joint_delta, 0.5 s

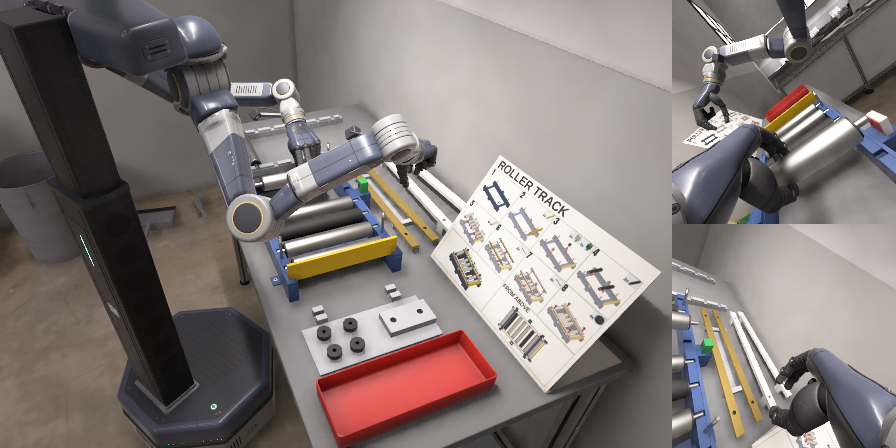R joints 106 51 -53 87 83 -82 -47, 363 -552 231, 24 5 -97, 95 17 25, 30, tips 15 24 124, 24 69 126, 6 69 125, -10 40 65, -21 39 59. L joints -14 50 -57 62 91 -66 -68, 329 -246 136, -17 -29 -94, 47 82 -34, 34, tips 14 -22 124, 23 -71 125, 6 -71 125, -10 -42 56, -22 -42 51. Torso joints 640. Base. Camera -445 -994 794, 61 50 -61, 63 -78 -1

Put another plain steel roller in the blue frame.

R500500500500500500500499t500500500i500500500r500500500l500501499 L496483505480500511474485t502474492i499514497m500514495r500500500l501501500 B500500500
